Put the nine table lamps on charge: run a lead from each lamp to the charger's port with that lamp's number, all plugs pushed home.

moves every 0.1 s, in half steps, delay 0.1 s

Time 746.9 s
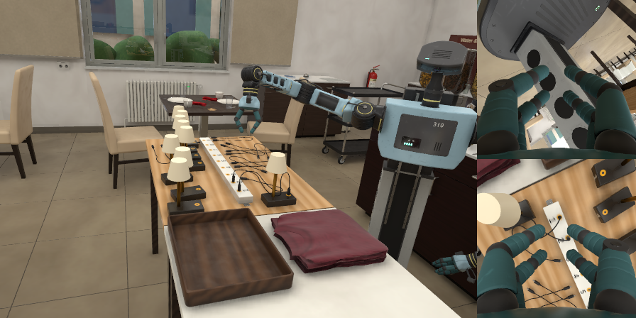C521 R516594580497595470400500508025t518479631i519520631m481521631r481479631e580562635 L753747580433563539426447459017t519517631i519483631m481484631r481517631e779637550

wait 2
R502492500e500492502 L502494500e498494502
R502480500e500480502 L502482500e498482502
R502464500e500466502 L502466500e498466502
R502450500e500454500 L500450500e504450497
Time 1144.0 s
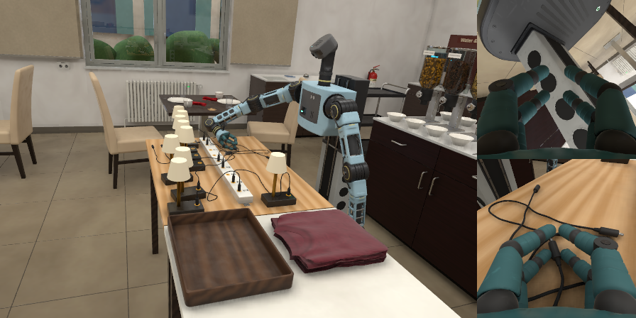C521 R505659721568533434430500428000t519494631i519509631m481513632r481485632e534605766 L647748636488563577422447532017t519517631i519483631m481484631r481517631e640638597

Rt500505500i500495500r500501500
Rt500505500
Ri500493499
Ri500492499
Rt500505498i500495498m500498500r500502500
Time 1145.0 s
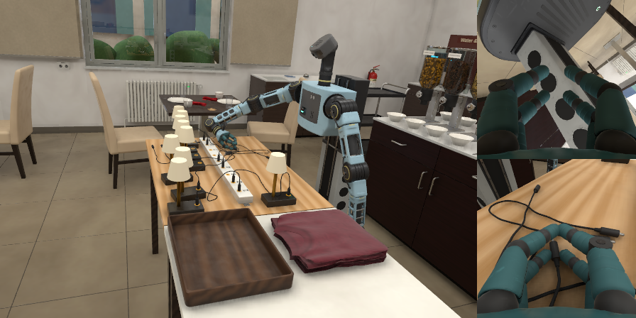C521 R505659721568532434430500428000t519497632i519508632m481511630r481486631e534605766 L647748636488563577422447532017t519517631i519483631m481484631r481517631e640638597

R502502498
R502500498t500518490i500473484m500478489r500525488
R502498498t500527481i500461470m500466477r500537475
R502494498t500531477i500457463m500462470r500542468
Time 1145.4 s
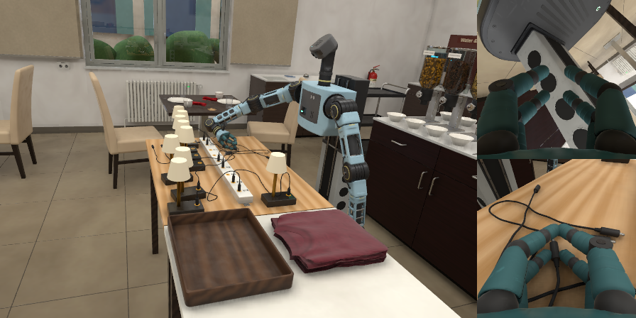C521 R505659721568533434430500428000t519498632i519508632m481510630r481486631e534605766 L647748636488563577422447532017t519517631i519483631m481484631r481517631e640638597

R502488500m500462470
R502480500t500529478m500463471r500541469
R502472500t500521485i500465474m500469480r500534478
R502468500t500505495i500484491m500486494r500518493
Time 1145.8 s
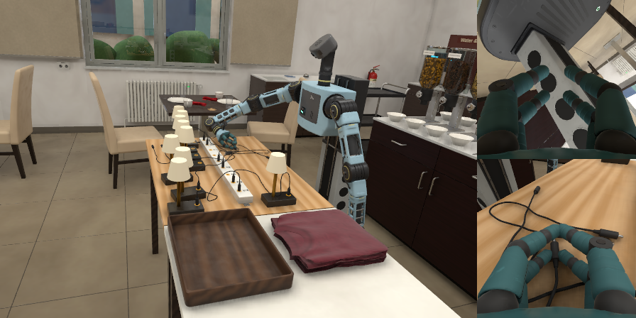C521 R505658721568533434430500428000t519499631i519508632m481509630r481487631e535604767 L647748636488563577422447532017t519517631i519483631m481484631r481517631e640638597

R502462500t500493500i500500499m500499501r500505500
R502462500t500493500i500503499m500501501r500503500
R502470500r500505500
Rm500498500r500506498
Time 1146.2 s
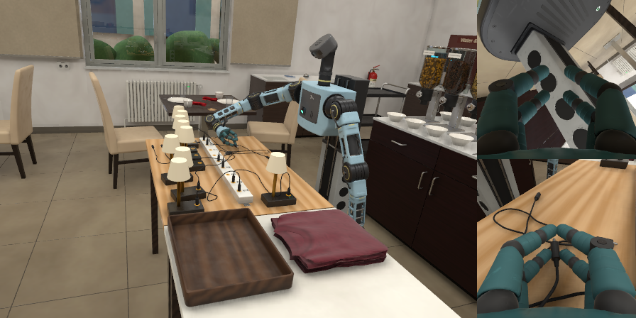C521 R505652721568533434430500428001t519492631i519508631m481512632r481486632e536601772 L647748636488563577422447532017t519517631i519483631m481484631r481517631e640638597

Rr500506498
Rm500496499r500506497
Rr500506497
Rm500494498r500506497
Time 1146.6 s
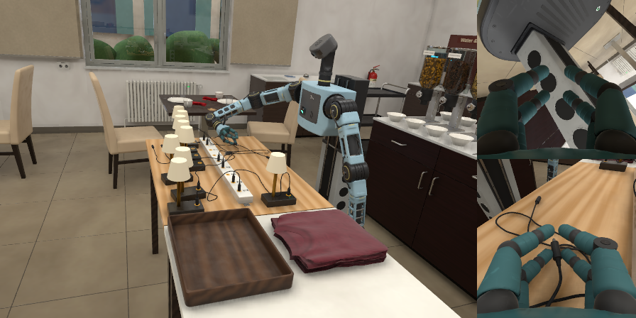C521 R505651721568533434430500428003t519490631i519510631m481513632r481488632e536601772 L647748636488563577422447532017t519517631i519483631m481484631r481517631e640638597

Rr500507498
R502496500502500500500m500493498r500507498
R500476498507498507500m500492497
R499456496512498514500r500508497
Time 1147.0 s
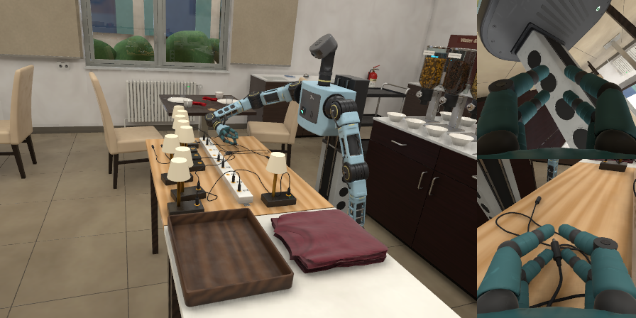C521 R505651721568533434430500428003t519490631i519510631m481513632r481488632e536601772 L647748636488563577422447532017t519517631i519483631m481484631r481517631e640638597

R497440490519496523500m500491497
R496436485524496529500
R493442479530496534500r500509496
R487450474532496536500m500490496e503450521
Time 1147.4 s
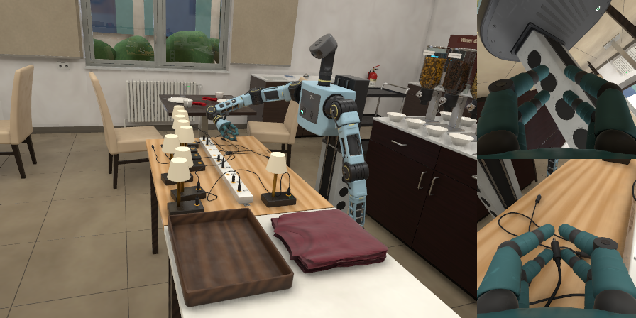C521 R504643720565545439431500427003t519490631i519510631m481513632r481488632e537595778 L647748636488563577422447532017t519517631i519483631m481484631r481517631e640638597

R484462470531498538500r500510496e495454509
R480470465531498540500m500489496
R477480461529498540500
R473486458529498540500r500511496
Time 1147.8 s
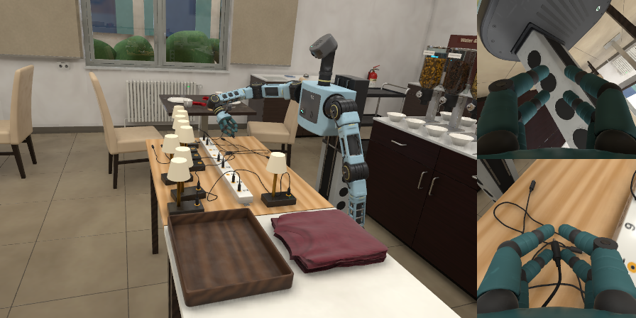C521 R501637715553570452433499426003t519490631i519510631m481512632r481488632e537586780 L647748636488563577422447532017t519517631i519483631m481484631r481517631e640638597

R469492456529498540500m500488495
R466496453529500540500
R464500453529500542500m500488495r500512495
R462502453529502542500m500488495
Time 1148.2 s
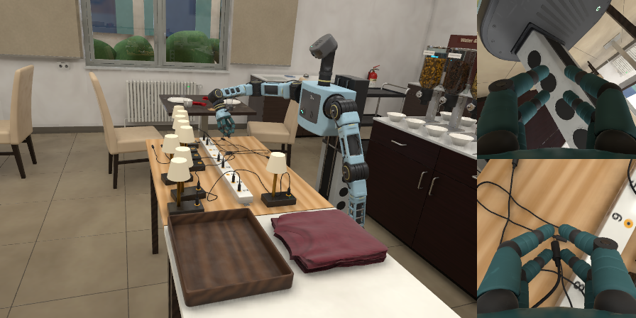C521 R495636708536586465434497425004t519490631i519510631m481512632r481488632e533583776 L647748636488563577422447532017t519517631i519483631m481484631r481517631e640638597

R460504452529502542500r500513495
R458506452529504542500m500487495
R458508454527506544500r500514494
R459508456527508544500e478478455
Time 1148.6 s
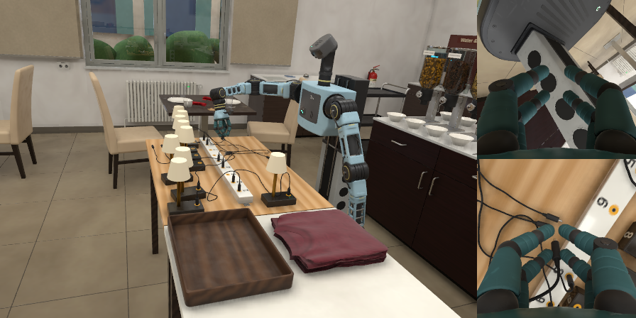C521 R488638701516597480434495425004t519490631i519510631m481512632r481488632e529580769 L647748636488563577422447532017t519517631i519483631m481484631r481517631e640638597

R461508461527510544500m500486494r500515494
R462508465527510544500
R466508469527512542500
R467506474525512542500r500516493
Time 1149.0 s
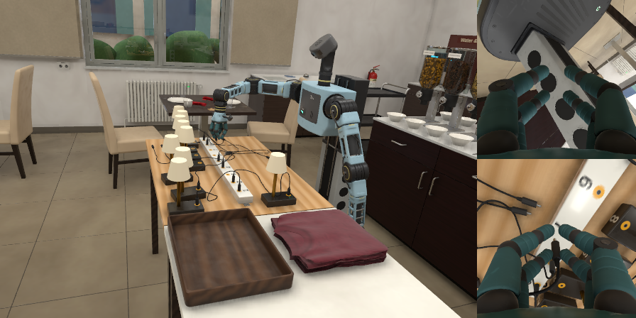C521 R481639695492600494432491427004t519490631i519510631m481512632r481488632e526577762 L647748636488563577422447532017t519517631i519483631m481484631r481517631e640638597

R472508480523512539500m500485494
R478508485519512539500
R487514488516508532500m500485493
R495518489511506528500r500517492
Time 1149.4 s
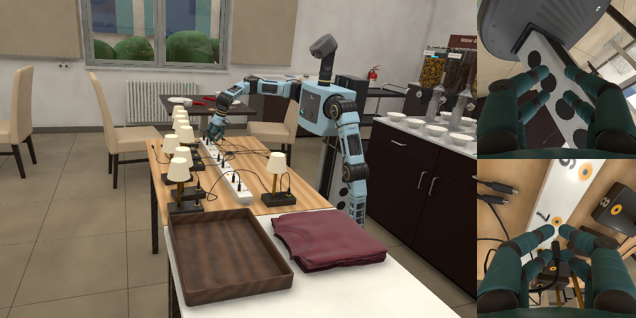C521 R476641692472596508430485430004t519490631i519510631m481511632r481488632e524576756 L647748636488563577422447532017t519517631i519483631m481484631r481517631e640638597

hold
R502510496m500484493r500518492
R502504500501500504500
hold
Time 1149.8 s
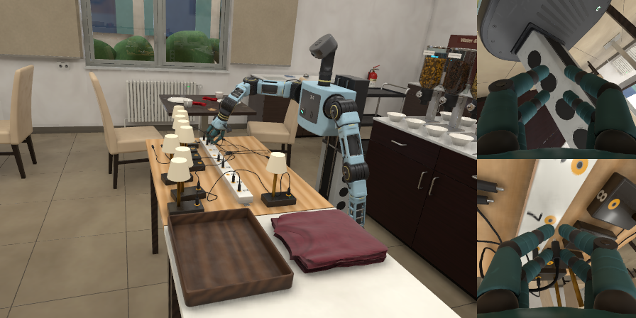C521 R475643691463592512430481431004t519490631i519510631m481511631r481488632e524577754 L647748636488563577422447532017t519517631i519483631m481484631r481517631e640638597

Rr500519491
hold
Rm500483492
R504506497502500496500
R507514493507500493500r500520490
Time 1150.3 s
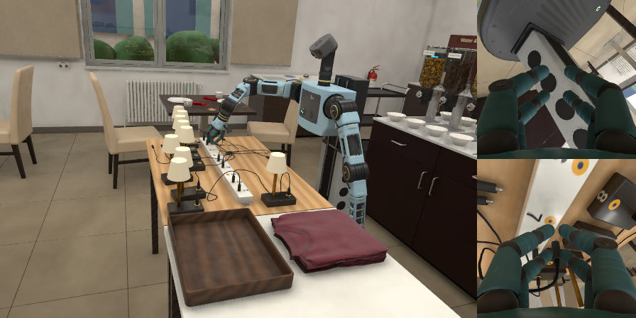C521 R475643691463592512431481430004t519490631i519510631m481511631r481488632e524577754 L647748636488563577422447532017t519517631i519483631m481484631r481517631e640638597

R512522487514500488500
R512526483516500486500m500482492
R512526487r500521490
R507522493
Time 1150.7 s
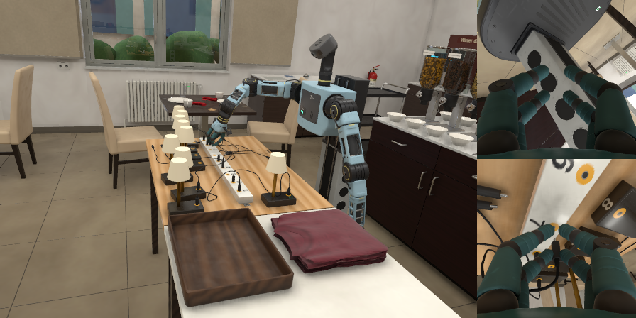C521 R476647689469593518430490429004t519490631i519510631m481511631r481488632e523579747 L647748636488563577422447532017t519517631i519483631m481484631r481517631e640638597

R504518499502500498500
R502514500m500481491r500521489
R502512502r500522489
R502510502
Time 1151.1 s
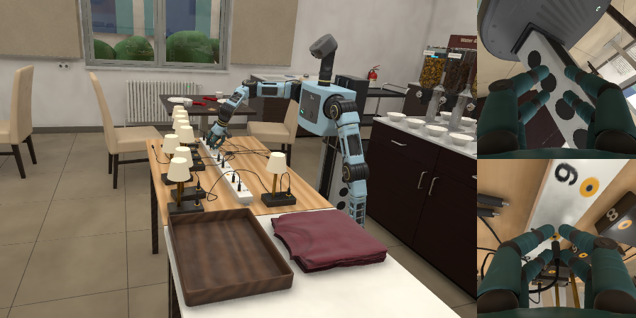C521 R477650688470593520430493429004t519490631i519510631m481511631r481488632e523580746 L647748636488563577422447532017t519517631i519483631m481484631r481517631e640638597

hold
R502504502
Rm500480490r500523488
hold
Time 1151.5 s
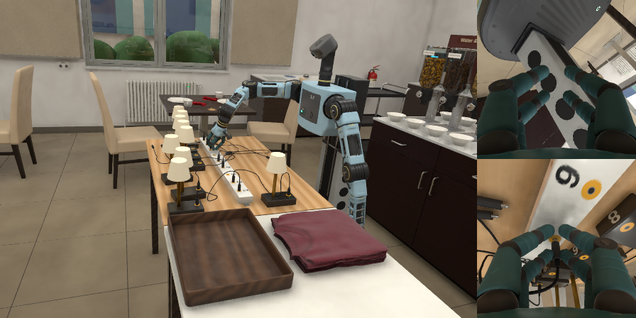C521 R477651689470593520430493429004t519490631i519510631m481511631r481488632e523581746 L647748636488563577422447532017t519517631i519483631m481484631r481517631e640638597

hold
R500502502495500495500
R499502504489500493500m500479490r500524488
R499504504
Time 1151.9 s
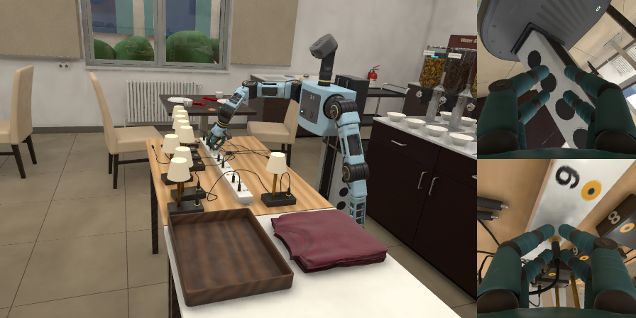C521 R477651689471594518430492429004t519490631i519510631m481511631r481489631e523581747 L647748636488563577422447532017t519517631i519483631m481484631r481517631e640638597

R501508504r500524487
R500510502e501498504
R500512502
R500514502m500478489r500524487
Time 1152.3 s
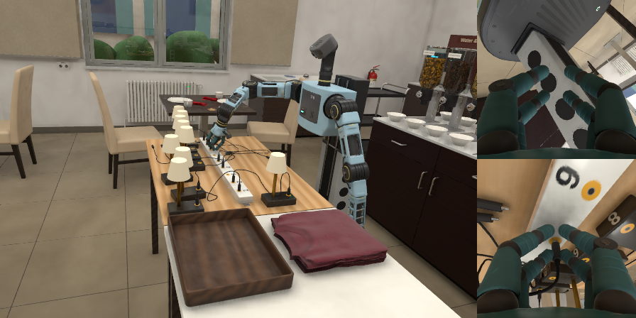C521 R477651689473595516429491430004t519490631i519510631m481512631r481489631e523581748 L647748636488563577422447532017t519517631i519483631m481484631r481517631e640638598

R500514502
Rr500524487
hold
Rm500476488
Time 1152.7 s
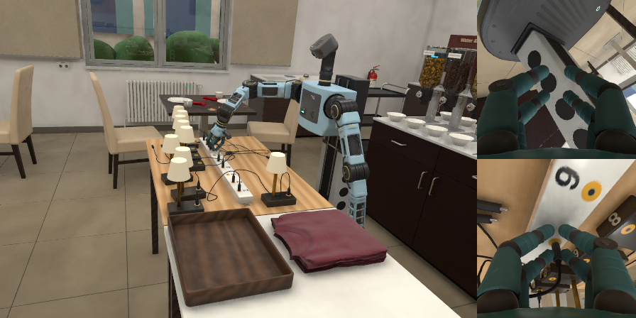C521 R477652689472595516429491430004t519490631i519510631m481512632r481490630e523581747 L647748636488563577422447532017t519517631i519483631m481484631r481517631e640638598

hold
Rm500475488r500524488
hold
Rm500474487
R499512504496498498500r500524489
R499512504495498495500
R499514504495498493500m500473487
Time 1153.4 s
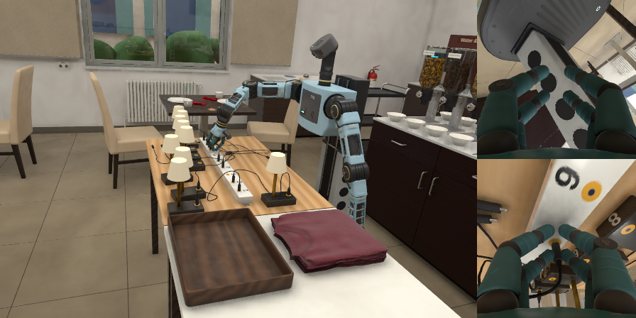C521 R477652689473595515430491429004t519490631i519510631m481512632r481490631e523581748 L647748636488563577422447532017t519517631i519483631m481484631r481517631e640638598

R499514504493500493500
R499516504493500493500m500472486
hold
R500512502
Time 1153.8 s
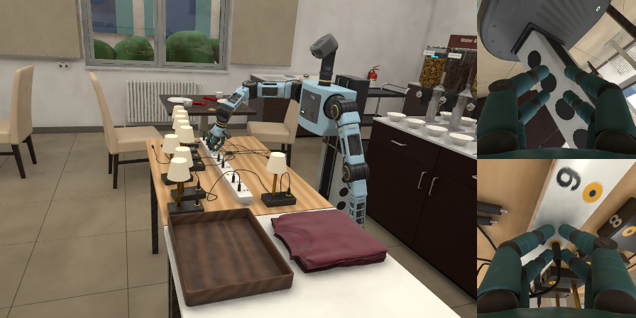C521 R477653689475596512429491430003t519491631i519510631m481512632r481490631e523582749 L647748636488563577422447532017t519517631i519483631m481484631r481517631e640638598

R500514502m500472485
Rt500499501
hold
R500506502499500496500m500471484
R500500500
R500496500t500498501
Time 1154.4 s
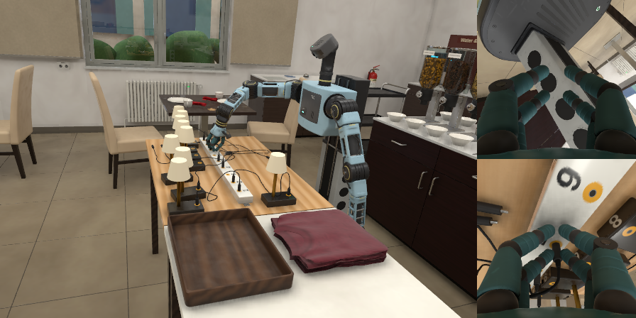C521 R477653689476596512429491430003t519491631i519510631m481512632r481490631e523582749 L647748636488563577422447532017t519517631i519483631m481484631r481517631e640638598

R502492500
Rt500500499m500471483r500525487
R502494500t500501499
Rm500471483
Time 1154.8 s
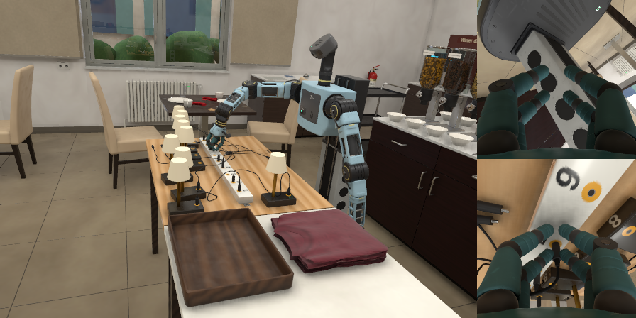C521 R477652689477597512429492430004t519490631i519510631m481511632r481489632e523581749 L647748636488563577422447532017t519517631i519483631m481484631r481517631e640638598

Rr500526486
Rm500470483
hold
Rm500470482
R502500500r500527485
R502502500t500494500i500506500m500476484r500521487
R502504500t500483500i500517500m500488488r500509490
Rm500491488r500507490
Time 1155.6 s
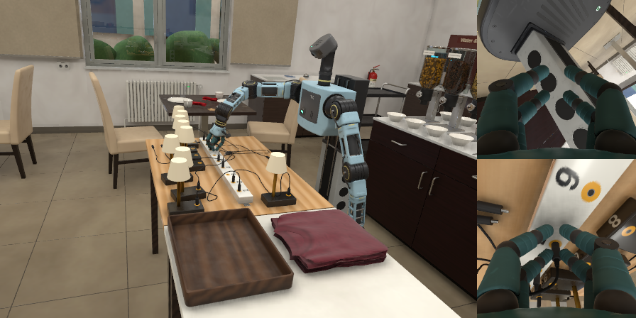C521 R477652689477597511429491430010t519487631i519513631m481511631r481488631e523582749 L647748636488563577422447532017t519517631i519483631m481484631r481517631e640638598

Rm500494490r500504492
Rt500492501m500497494r500503495
Rt500494501m500500498r500500498
Rt500495501m500504501r500497500
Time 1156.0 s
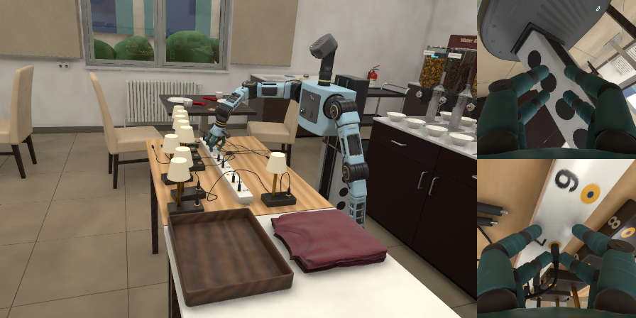C521 R477653688477597511429492430036t518475630i519527631m481510624r481487625e523582749 L647748636488563577422447532017t519517631i519483631m481484631r481517631e640638598

Rt500495501m500506503r500494502
R502500502m500509504r500492504
R502496502m500512506r500490505
R504486501m500511505r500491504
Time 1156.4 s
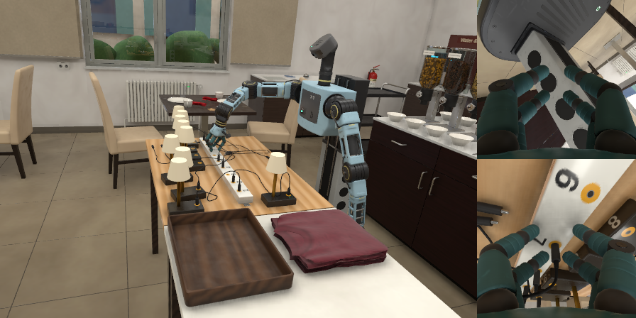C521 R477652689477597512429492430040t518470631i519527631m481519628r481479628e523582749 L647748636488563577422447532017t519517631i519483631m481484631r481517631e640638598

R510462499t500501500m500508503
R517438496t500503499
R523420495497502494500
R531422498492504485500t500502500e502466514
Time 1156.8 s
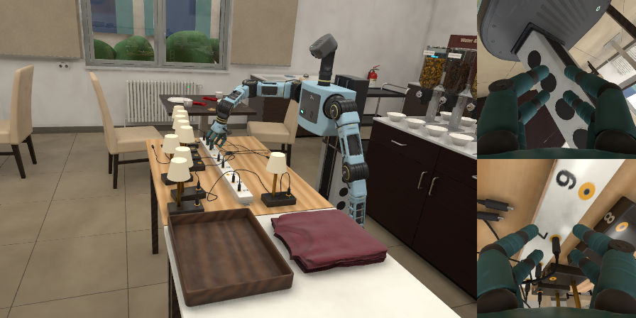C521 R479645688477597511429491430039t518472631i519527631m481526631r481474631e523579750 L647748636488563577422447532017t519517631i519483631m481484631r481517631e640638598

R541456511485508474500
R555498525478514467500t500504500i500495500m500496500r500504500
R575526542472518464500t500505500
R594536553468522464500t500505500m500496500r500504500
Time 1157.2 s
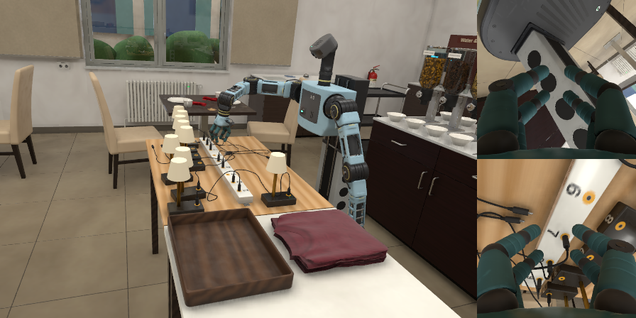C521 R487641690492600502424495435032t518476631i519524631m481524631r481476631e525578758 L647748636488563577422447532017t519517631i519483631m481484631r481517631e640638598

R603534558466522465500t500503499i500496499m500496499r500504499
R605528558466524465500t500510497i500485496m500485496r500515496
R590524550466522469500t500503499i500496499m500496499r500504499
R571522542469522474500t500508498i500489497m500489497r500511497
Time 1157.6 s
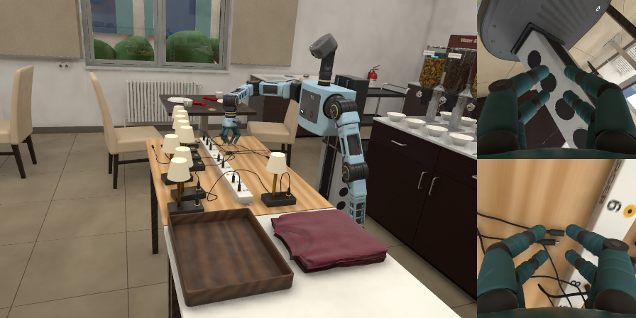C521 R503646698508598484416498445015t518483629i519515629m481515629r481485629e533583775 L647748636488563577422447532017t519517631i519483631m481484631r481517631e640638598

R545530530475520479500t500496502i500506502m500506502r500494502
R525538521482518486500
R511532511489512491500
R505520507i500504501r500496501
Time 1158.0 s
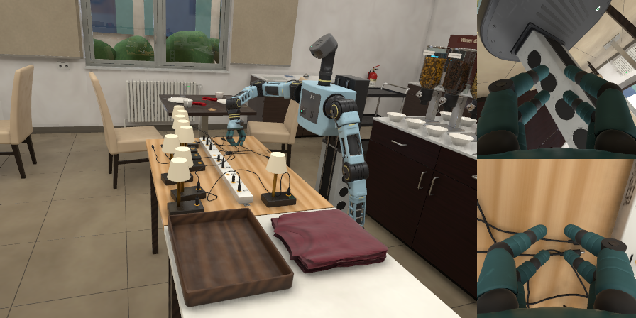C521 R509651702515595471411500454023t518480631i519519631m481519630r481481630e539585783 L647748636488563577422447532017t519517631i519483631m481484631r481517631e640638598

Rt500499500
hold
hold
hold
R500514500t500505500i500496500m500496500r500504500e498500498
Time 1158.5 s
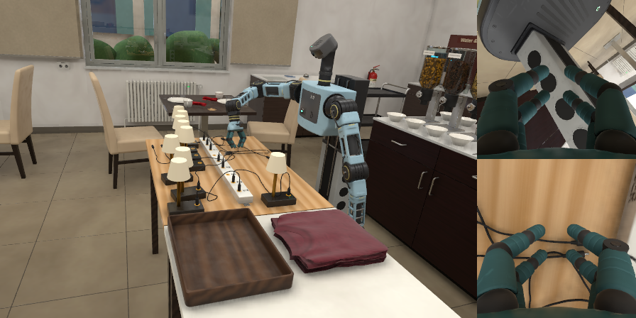C521 R509652702515594470411500455025t518479631i519520631m481520631r481480631e539586783 L647748636488563577422447532017t519517631i519483631m481484631r481517631e640638598

R500528500e497502496
R500528500t500505500i500495500r500504500
Rt500505500i500496500m500496500r500504500
Rt500505500i500496500m500496500r500504500
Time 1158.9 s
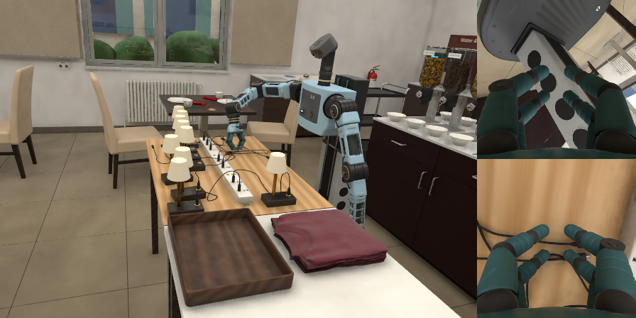C521 R508656702515594470411500455016t518484631i519516631m481517631r481483631e538586782 L647748636488563577422447532017t519517631i519483631m481484631r481517631e640638598

Rt500505500i500496500m500496500r500504500
Ri500496500m500496500r500504500
Rt500501500i500499500m500500501r500501500
Rt500505498i500493498m500493498r500507498
R502500500t500501500i500498500m500498500r500502500
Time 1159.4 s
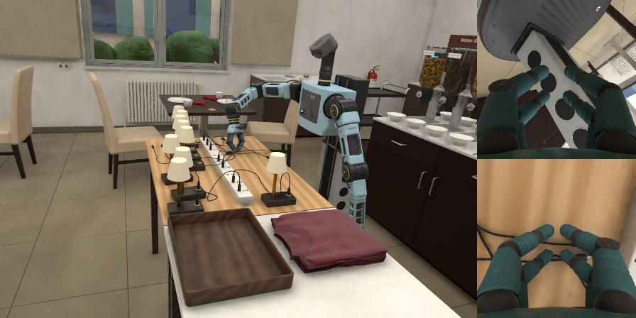C521 R508656702515594470411500455006t518490631i519512631m481513631r481488631e538586782 L647748636488563577422447532017t519517631i519483631m481484631r481517631e640638598

R502510500t500504499i500494498m500494498r500505498
R502520500t500498501i500501501m500501501r500499501
R502524500m500501501
R502522500
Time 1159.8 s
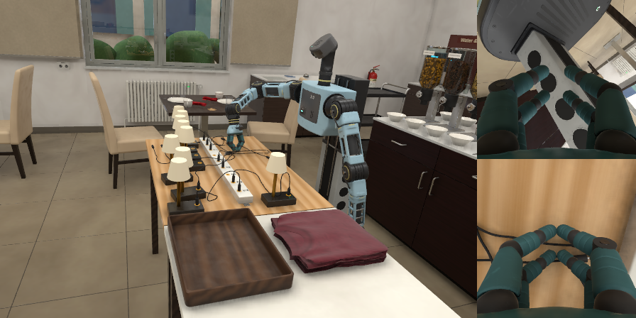C521 R508658702515594470411500455000t518493630i519508630m481508630r481492630e538587782 L647748636488563577422447532017t519517631i519483631m481484631r481517631e640638598

R507514491498500500500
R512508483
R515502476
R518500472
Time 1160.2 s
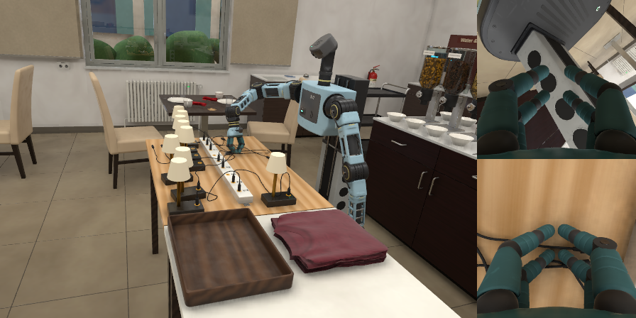C521 R509660701516594470411500455003t518490631i519509631m481509631r481490631e538588781 L647748636488563577422447532017t519517631i519483631m481484631r481517631e640638598

R518500470
R518500470
R518500470
R516498472t500494500i500506500m500507501r500493501
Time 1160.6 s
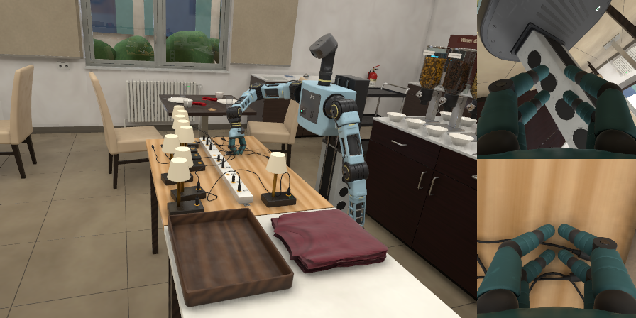C521 R512660696516594470411500455003t518490631i519509631m481509631r481490631e536589778 L647748636488563577422447532017t519517631i519483631m481484631r481517631e640638598

R511490481t500488500i500512500m500515500r500486500
R507476491t500490500m500516500r500485500
R504456497i500507500m500510500r500491500
R504446499m500502500r500499500
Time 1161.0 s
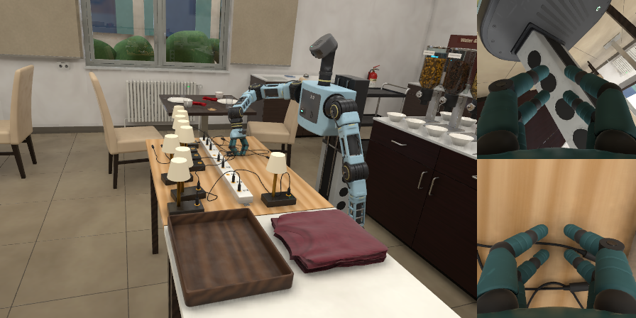C521 R513659693516594469411500455023t518480631i519519631m481522631r481478631e535588778 L647748636488563577422447532017t519517631i519483631m481484631r481517631e640638598

R502456498m500498500
R502472498
Rm500498500
hold
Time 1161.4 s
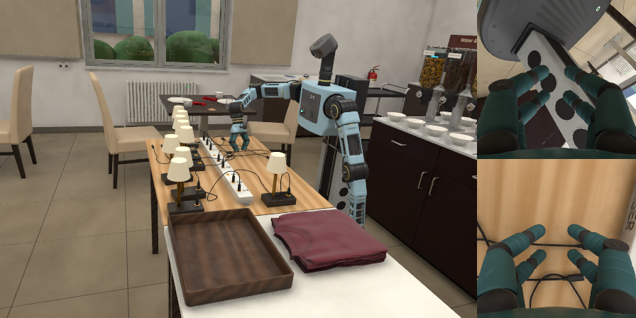C521 R513652693515594469411500455026t518479631i519521631m481522631r481478631e535587778 L647748636488563577422447532017t519517631i519483631m481484631r481517631e640638598

hold
hold
hold
hold
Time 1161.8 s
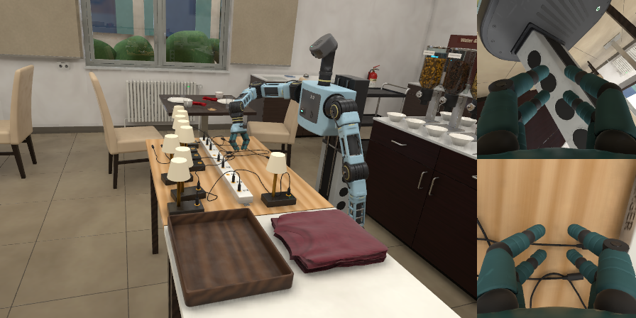C521 R513652693516594469411500455026t518479631i519521631m481521631r481479631e535587778 L647748636488563577422447532017t519517631i519483631m481484631r481517631e640638598

R507502495496508499500
R512504485492518497500
R513508476487530494500e505502507
R510512467481538493500
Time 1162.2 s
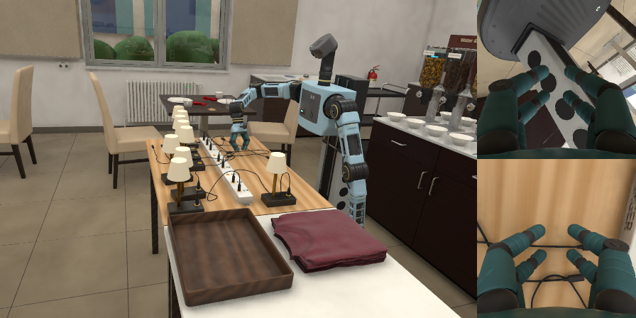C521 R514652691515593467409500460026t518479631i519521631m481521631r481479631e536587779 L647748636488563577422447532017t519517631i519483631m481484631r481517631e640638598

R507514465477542493500
R501516464475544493500
R494516469471542494500
R489516472468542496500
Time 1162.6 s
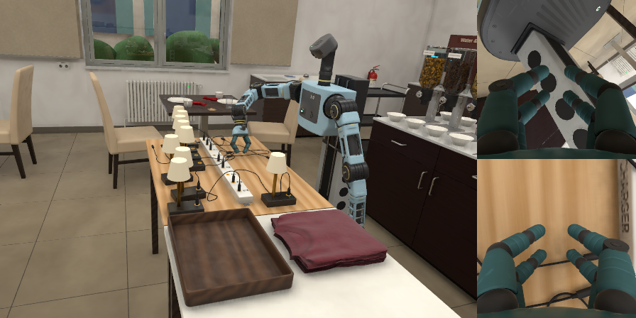C521 R514655685509588453402500481026t518479631i519521631m481521631r481479631e537589780 L647748636488563577422447532017t519517631i519483631m481484631r481517631e640638598

R482516480466542498500
R478514485464540499500
R473512492464540501500
R472510498463540505500
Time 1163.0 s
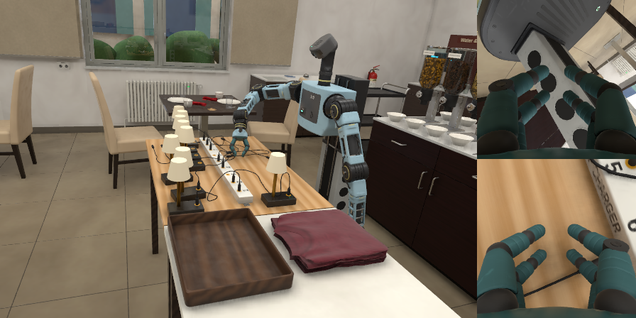C521 R511657681498578437400500503026t518479631i519521631m481521631r481479631e541592784 L647748636488563577422447532017t519517631i519483631m481484631r481517631e640638598

R471508502463540507500
R473506505465540508500
R475504505464540510500
R479502505466540510500
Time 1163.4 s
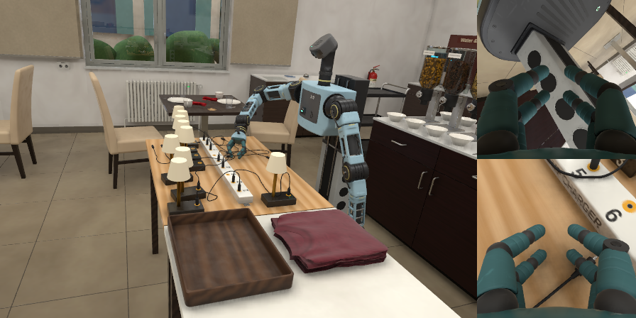C521 R507658681483566427403500522026t518479631i519521631m481521631r481479631e544594787 L647748636488563577422447532017t519517631i519483631m481484631r481517631e640638598

R481500504466540512500
R483498506468542514500
R483494510472544516500
R480492514474546517500
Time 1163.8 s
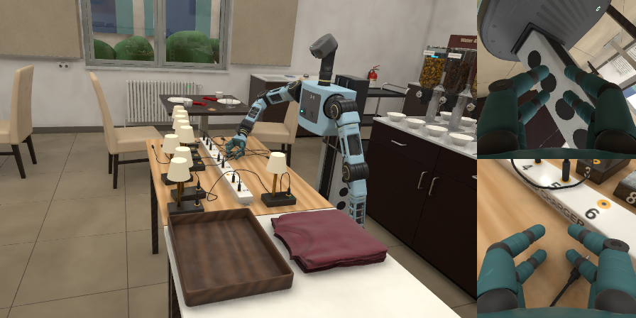C521 R503658681464551422409500542026t518479631i519521631m481520631r481479631e552603789 L647748636488563577422447532017t519517631i519483631m481484631r481517631e640638598

R480488518478550517500m500501500
R481484520482552516500
R487476523486554514500
R491472525491556511500e614588448
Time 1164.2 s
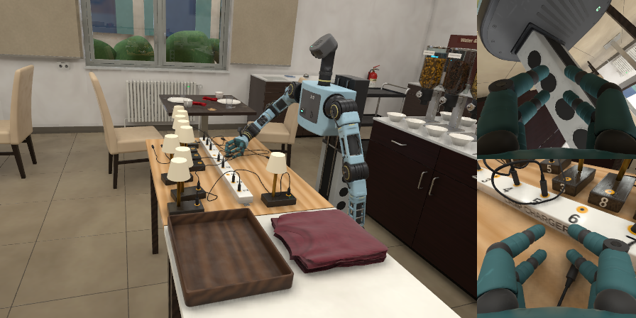C521 R500656682440537429424500565026t518479631i519521631m481521631r481479631e573624786 L647748636488563576422447532017t519517631i519483631m481484631r481517631e640638598

R498472528495554507500
R506474531498550504500
R514482532500542502500
R518490531500534500500
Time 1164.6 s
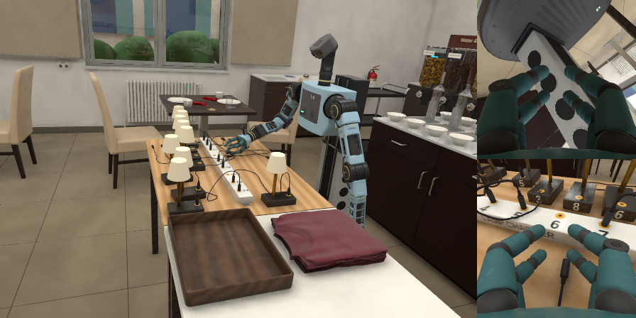C521 R500651687422532446444500583026t518479631i519521631m481521631r481479631e587633779 L647748636488563577422447532017t519517631i519483631m481484631r481517631e640638598

R515496522502524500500
hold
R503500506
hold
